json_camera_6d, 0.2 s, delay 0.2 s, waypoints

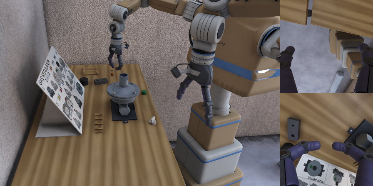R -140 -134 1396, -8 89 45, 62 40 -68, 20, tips 0 -19 130, 0 18 131. L 156 43 735, -5 87 49, -40 -47 78, 126, tips 0 75 146, 0 -74 147. Base. Camera 714, 5 -87 -49
{"right": {"position": [-0.140, -0.134, 1.396], "rotation": [0.781, -0.220, 0.584, 0.618, 0.401, -0.676], "gripper": 0.020, "thumb": [0.000, -0.019, 0.130], "index": [0.000, 0.018, 0.131]}, "left": {"position": [0.156, 0.043, 0.735], "rotation": [-0.913, 0.160, -0.376, -0.405, -0.471, 0.784], "gripper": 0.126, "thumb": [0.000, 0.075, 0.146], "index": [0.000, -0.074, 0.147]}, "base": [0.000, 0.000, 0.000]}

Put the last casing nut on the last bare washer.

{"right": {"position": [-0.163, -0.150, 1.449], "rotation": [0.842, -0.146, 0.519, 0.526, 0.436, -0.730], "gripper": 0.020, "thumb": [0.000, -0.019, 0.130], "index": [0.000, 0.018, 0.131]}, "left": {"position": [0.157, 0.043, 0.736], "rotation": [-0.913, 0.159, -0.376, -0.405, -0.471, 0.784], "gripper": 0.126, "thumb": [0.000, 0.075, 0.146], "index": [0.000, -0.074, 0.147]}, "base": [0.000, 0.000, -0.001]}
